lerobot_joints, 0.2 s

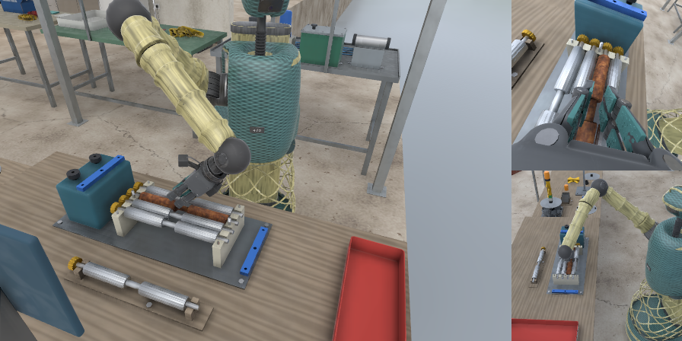R joints 135 18 39 99 -62 -99 -20, 699 -210 117, -21 -65 -73, -95 31 0, 21. Torso joints 453. Base. Camera 1387 -12 703, -81 1 -58, -1 100 4
{"j1.pos": 135.1, "j2.pos": 17.8, "j3.pos": 38.8, "j4.pos": 99.1, "j5.pos": -61.9, "j6.pos": -99.2, "j7.pos": -20.3, "grip.pos": 19, "t1.pos": 453.4, "forward.pos": 0.0, "left.pos": 0.0, "turn_left.pos": 0.0}

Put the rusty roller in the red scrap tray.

{"j1.pos": 134.3, "j2.pos": 17.4, "j3.pos": 38.1, "j4.pos": 99.3, "j5.pos": -61.9, "j6.pos": -97.9, "j7.pos": -19.8, "grip.pos": 19, "t1.pos": 452.6, "forward.pos": 0.0, "left.pos": 0.0, "turn_left.pos": 0.0}
